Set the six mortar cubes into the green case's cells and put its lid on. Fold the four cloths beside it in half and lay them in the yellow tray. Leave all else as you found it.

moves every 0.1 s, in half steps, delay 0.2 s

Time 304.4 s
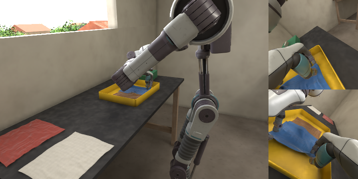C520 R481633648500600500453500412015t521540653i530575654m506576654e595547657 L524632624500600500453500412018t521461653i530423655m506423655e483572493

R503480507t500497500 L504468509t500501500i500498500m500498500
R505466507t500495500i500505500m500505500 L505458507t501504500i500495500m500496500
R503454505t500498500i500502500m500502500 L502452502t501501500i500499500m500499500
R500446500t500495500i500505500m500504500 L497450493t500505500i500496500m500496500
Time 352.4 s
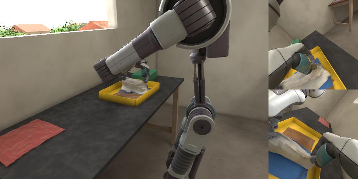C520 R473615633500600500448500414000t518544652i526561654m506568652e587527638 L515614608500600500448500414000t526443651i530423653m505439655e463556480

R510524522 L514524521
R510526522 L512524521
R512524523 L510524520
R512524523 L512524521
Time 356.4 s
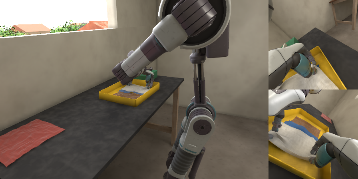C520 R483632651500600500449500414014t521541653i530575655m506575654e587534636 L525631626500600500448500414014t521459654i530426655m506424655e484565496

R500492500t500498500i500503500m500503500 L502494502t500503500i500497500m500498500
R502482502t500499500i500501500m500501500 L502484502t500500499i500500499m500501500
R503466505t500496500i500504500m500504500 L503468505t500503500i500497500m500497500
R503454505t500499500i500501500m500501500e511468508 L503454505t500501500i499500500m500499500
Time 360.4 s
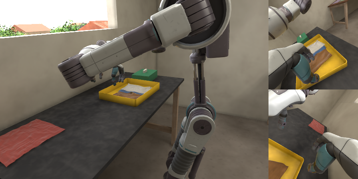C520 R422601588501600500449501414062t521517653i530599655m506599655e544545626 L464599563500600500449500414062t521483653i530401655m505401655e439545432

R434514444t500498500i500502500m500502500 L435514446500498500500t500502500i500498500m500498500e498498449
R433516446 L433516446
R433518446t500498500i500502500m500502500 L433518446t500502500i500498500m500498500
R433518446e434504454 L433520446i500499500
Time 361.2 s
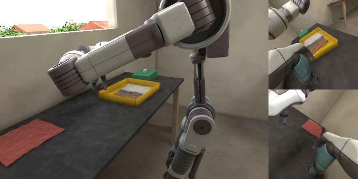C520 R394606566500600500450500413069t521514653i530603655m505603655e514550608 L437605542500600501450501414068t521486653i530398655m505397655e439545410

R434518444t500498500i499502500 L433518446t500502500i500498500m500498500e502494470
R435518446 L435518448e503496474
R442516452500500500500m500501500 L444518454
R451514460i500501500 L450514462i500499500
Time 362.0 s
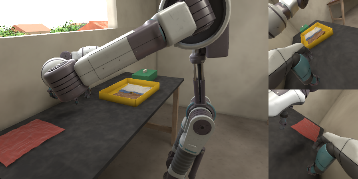C520 R368613545501600500450500413074t521511653i530605655m505605655e489549582 L411612521500600501450501413074t521489653i530395655m505395655e441545400

hold
L500500502500498500500
hold
hold
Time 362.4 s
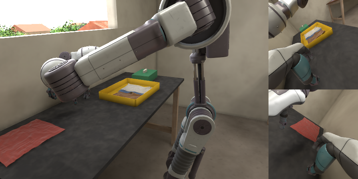C520 R368614545500600500450500413074t521511653i530606655m505605655e488549580 L410613520500600500450500413074t521489653i530395655m505395655e441545400

hold
hold
R500502500 L502502500
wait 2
R500500500
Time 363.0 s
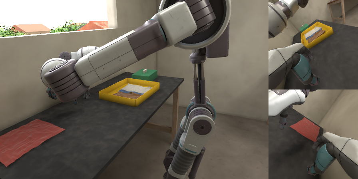C520 R368614545500600500450500413074t521511653i530606655m505605655e488549580 L410613521500600500451501413074t521489653i530395655m505395655e441545400

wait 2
B500501500
B501504500
B502507500
B503511500
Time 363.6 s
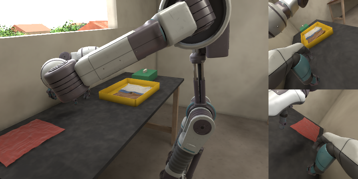C520 R368614545500600500450500413074t521511653i530606655m505605655e488549580 L410613521500600500451500413074t521489653i530395655m505395655e441545400

B504516500
L498502498 B505520500
B505523500
B506525500
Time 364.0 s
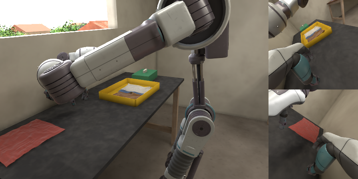C520 R365614540500600500450500413074t521511653i530606655m505605655e485549576 L407613516500600500451500413074t521489653i530395655m505395655e438545396

B507528500
B507531500
B508534500
B509536500
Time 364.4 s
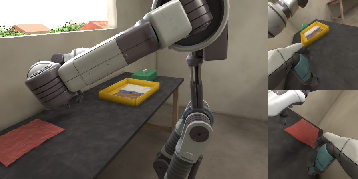C520 R359614530500600500450500413074t521511653i530606655m505605655e480549566 L401613506500600500451500413074t521489653i530395655m505395655e433545386

B509537500
B509538500
B509539500
B509539500
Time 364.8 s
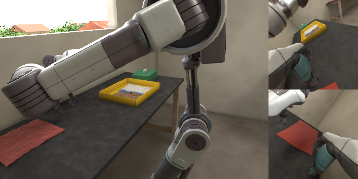C520 R351614516500600500450500413074t521511653i530606655m505605655e472549553 L393613492500600501451501413074t521489653i530395655m505395655e425545373

B509539500
B509538500
B509537500
B509536500
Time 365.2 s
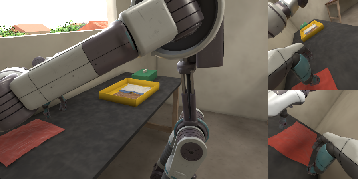C520 R342614501500600500450500413074t521511653i530606655m505605655e463549538 L385613477500600501451501413074t521489653i530395655m505395655e417545358

B509535500
B508533500
B507530500
B506527500
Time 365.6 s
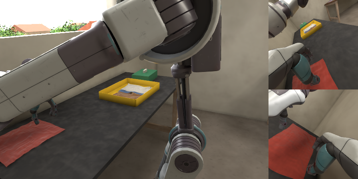C520 R334614488500600500450500413074t521511653i530606655m505605655e455549524 L377613463500600501451501413074t521489653i530395655m505395655e408545344

B506524500
B505521500
B504517500
B503513500
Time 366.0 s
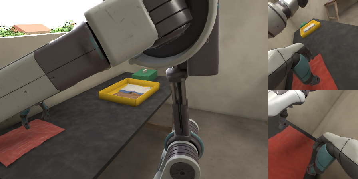C520 R328614477500600500450500413074t521511653i530606655m505605655e449549513 L371613453500600501451501413074t521489653i530395655m505395655e402545333

B503510500
B502506500
hold
hold
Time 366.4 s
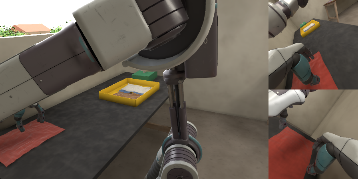C520 R326614473500600500450500413074t521511653i530606655m505605655e446549508 L368613448500600501451501413074t521489653i530395655m505395655e399545328

hold
hold
hold
hold
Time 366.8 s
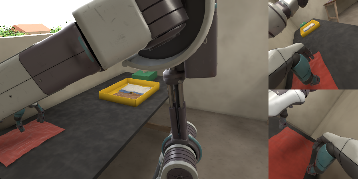C520 R326614473500600500450500413074t521511653i530606655m505605655e446549508 L368613449500600500451501413074t521489653i530395655m505395655e399545328

hold
hold
hold
R500506498 L500508500
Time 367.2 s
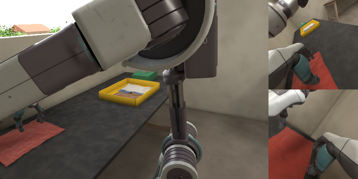C520 R325614473500600500450500413074t521511653i530606655m505605655e446549508 L368613448500600500451501413074t521489653i530395655m505395655e399545328

R499516494 L498518498
R502534490 L499534494
R502546488 L500546492
R504554489500500502500 L501554494
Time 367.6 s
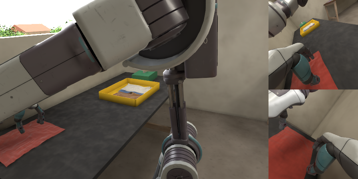C520 R326616472500600500450500413074t521511653i530606655m505605655e445549507 L368616448500600500451501413074t521489653i530395655m505395655e399546328

R502552488 L503554495
R502548492 L500546498
R501540496 L500540498e505512505
R500530498502500500500 L500530498e504506503
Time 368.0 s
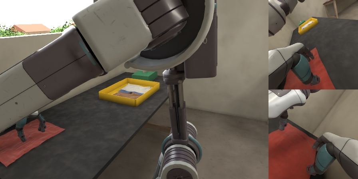C520 R326627469499600499450499413074t521511653i530606655m505605655e446554503 L368627447500600500451501413074t521489653i530395655m505395655e401551329

R500520498 L500520498
R500510500 L500508500
hold
hold
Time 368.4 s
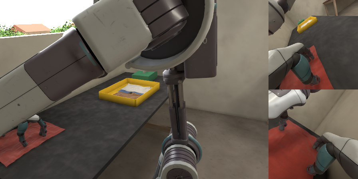C520 R326633469499600500450500413074t521511653i530606655m505605655e445556500 L368633446500600500451501413074t521489653i530395655m505395655e402554330

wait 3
L500502500
R500502500 L500504500
R500506500 L500504500
R500506500 L500504500
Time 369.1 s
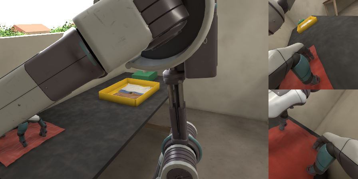C520 R326633469499600500450500413074t521511653i530606655m505605655e445556500 L368633446500600500451500413074t521489653i530395655m505395655e402554330

R500506500 L500506500
R500506500 L500506500
R500506500 L500506500
R500504500 L500504500
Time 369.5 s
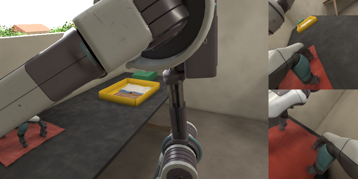C520 R326635469499600500450500413074t521511653i530606655m505605655e445556499 L368634446500600500451500413074t521489653i530395655m505395655e403554330

R500506500 L500504500
L500506500
R500506500 L500506500
R500506500 L500504500
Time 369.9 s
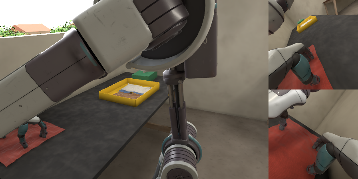C520 R326635469499600500450500413074t521511653i530606655m505605655e445556498 L368635446500600500451501413074t521489653i530395655m505395655e403555330

R500506500 L500504500
R500508500
Rt500499500 L500506500m501499500
Lt501501500
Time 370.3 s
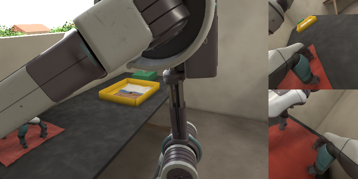C520 R326636469499600500450500413074t521511653i530606655m505605654e444556498 L368636446500600501451501413074t521489653i530395655m505395654e403555331

R500506500m501501500
Rt501499500
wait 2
Rm500502501 L500504500m500498501
hold
R500504500 L500502500
Lt501500500
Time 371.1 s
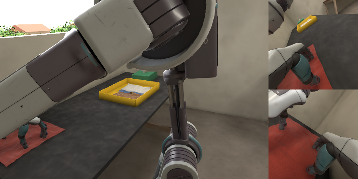C520 R326637469499600501450500413075t521510653i530606655m506605654e444556497 L368636447500600501451500413074t521490653i530395655m506395654e403555331

Rt501504500i500497500m500497500 Lt501496500i500503500m500503500
Rt500506500i500495500m500495500 Lt500495500i500505500m500505500
hold
R500502500i500495500m500495500 L498504500t500495500i500505500m500505500
R500504500t500505500i500495500m500495500 Lt500495500i500505500m500505500
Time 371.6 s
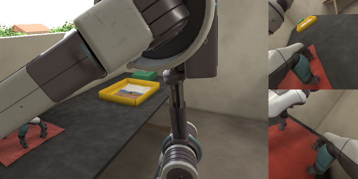C520 R326637469499600500450500413074t521511653i530604655m506605654e444557498 L368636447500600501451501413073t521489653i530396655m506396654e403556331

Rt500505500i500495500m500495500 Li500505500
R500506500i500495500m500495500 Lt500495500i500505500m500505500
Rt500505500i500495500m500495500 L500504500500500500500i500505500m500505500
Ri500495500m500495500 L500506500t500495500i500505500m500505500
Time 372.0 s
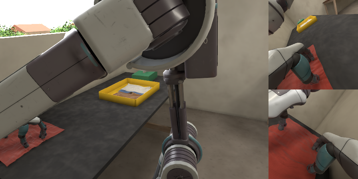C520 R326636469499600500450500413065t521514653i529598655m506600655e444557498 L368636447500600501451501413064t521485653i530402655m506400654e403555331

Rt500505500i500494500m500495500 Li500505500m500505500
Rt500505500i500494500m500495500 Lt500495500i500505500m500505500
Rt500505500i500494500m500495500 Lt500495500i500506500m500505500
R500508500t500506500i500494500m500494500 Lt500494500i500506500m500505500
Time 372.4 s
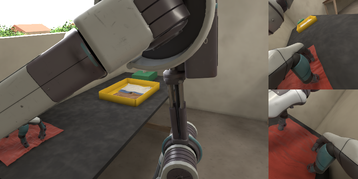C520 R326636469499600500450500413058t521516653i529592655m506596655e444557497 L368636447500600501451501413058t521484653i530408655m506404655e403555331

Ri500494500m500494500 Li500506500m500505500
Rt500501500i500494500m500494500 L498506498t500494500i500507500m500505500
R500506500i500493500m500494500 Lt500494500i500508499m500505500
Ri500493500m500494500 L498506498t500494500i500509499m500505500
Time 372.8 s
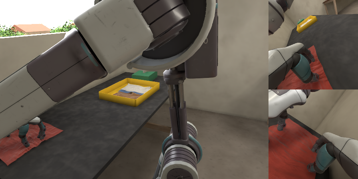C520 R326636469499600500450500413050t521517653i529584655m506591655e444556497 L368636447500600501451501413049t521481653i530412655m506410655e403555331

Ri500493500m500500499 Lt500493500i500509499m500506500
Ri500492499 Lt500493500i500506500
Rt501507499i500494498m500497499 L500504500t500493500i500505500m500506500
Rt501516498i500489496m500493499 Lt500492499i500505500m500506500
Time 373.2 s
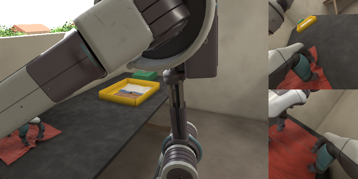C520 R326636469499600500451499413045t521517653i529579656m506587655e444557497 L368635447500600501451501413039t521477654i530421655m506415655e403555331

Rt502523496i500485494m500490498 Lt501491499i500506500m500506500
Rt502525496i500486495m500491498 Lt501490499i500506500m500506500
Rt502520496i500489497m500493498 Li500506500m500506500
R498504498t501511498i500493499m500494499 Lt500494500i500507500m500506500
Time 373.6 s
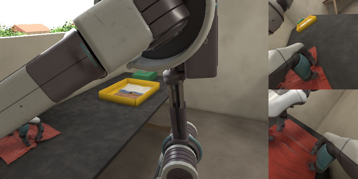C520 R327637469499600500450500413026t522528652i529567652m506581653e445557498 L368636447500600500451500413027t521472654i529427655m506422655e403555331

Rt501510498i500492499m500494500 Lt500494500i500507500m500506500
R500506500t501511497i500491498m500494500 L500506498t500494500i500507499m500507499
R502510502t501514496i499490497m500494500 Lt500493500m500507499
Rt501516495i499488496m501495499 L500506500t500492499m500507499
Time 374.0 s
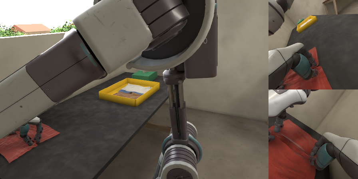C520 R326637469499600500450500413006t523541651i530560651m506573652e444557497 L368635447500600501450501413013t521465654i530434656m505428655e403555331

R502508500t501517495i499488496m501495499 Lt500492500m500505500
Rt501519495i499487496m500495499 Lt500493499m500505500
R502510502i499487495 Lt501487497i500507498m501503499
Rt502521494m500496500 Lt502477493i499512495m501506496
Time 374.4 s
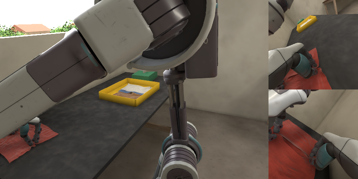C520 R326637469499600500451500413003t522539652i530558652m506567652e444556497 L368635446500600501451500413004t521462654i530438655m505436655e403555330

R502510502t503522494m500496500 Lt503471490i499516493m501508495
Rt503522493m500496499 L500504502
R504510503t503522493i496491496
R504508503t503523493m501496499
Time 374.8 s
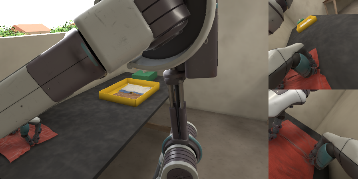C520 R326636469499600500451500413000t521540652i532555652m506563652e444556497 L368635446500600500451500413000t521460654i529440654m506438654e403555331

Ri497490495
hold
Ri501487494
Rm500495498
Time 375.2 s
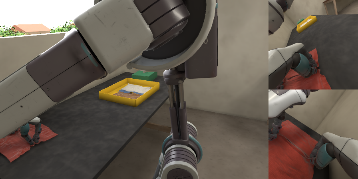C520 R326636469499600500450500413000t519541652i528558653m506563652e444557497 L368635446500600500451500413000t521458654i530440654m506439653e403555330

hold
hold
R502498502i496488494 L500494500
R502484500 L500480500500498500500
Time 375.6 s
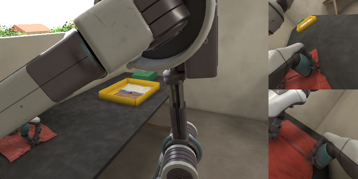C520 R326636469499600500450500413000t520542652i533558653m506563653e444556497 L368635446500600501451500413000t521458654i530440654m506439653e403555330

R502466502500498500500i497487494 L498464502
R502448502498496500500 L500450500500498500500
R504444501 L502446498500498500500
R507448497498498498500 L504448499
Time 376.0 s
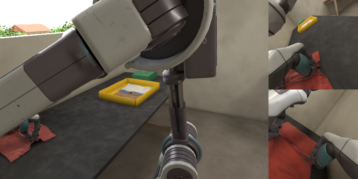C520 R326631469499600500451500413000t518543652i527559653m506563653e445556500 L368629447500600501451500413000t520455653i530439654m506441652e402554329

R504450499500498498500 L506450499500498498500e490474488
R504448501 L504448499
R506448501 L504446499
R510450502 L510450500
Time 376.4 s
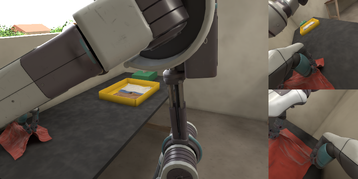C520 R327619469500600500453500412000t518543652i527559653m506563653e446553505 L369618446499600501453500412000t520455653i530439654m506441652e401549326

R512450502e508484530 L510450500
R512448500 L512448502498502500500
R518452503 L516452501
R522454502500502498500 L522454502
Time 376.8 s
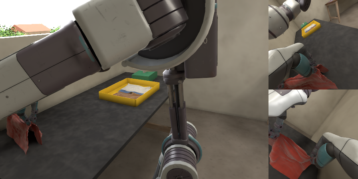C520 R328609469500600500453500412000t518543652i527559653m506563653e448550510 L370607446500600501453501412000t520455653i530439654m506441652e399544323

R527456505 L524454501e494478487
R530454504 L528456501500502498500e494476489
R531458506 L530458502
R532458504498502500500 L532458502500502500500
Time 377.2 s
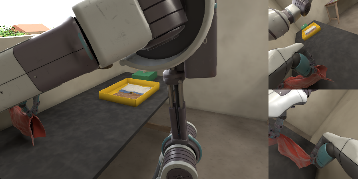C520 R333598470500600501452500412000t518543652i527559653m506563653e452548517 L374597447499600500452500412000t520455653i530439654m506441652e397539321

R533462507 L532460504
R537464509 L536464505
R541472510 L539470508500502498500
R542478512 L543476510
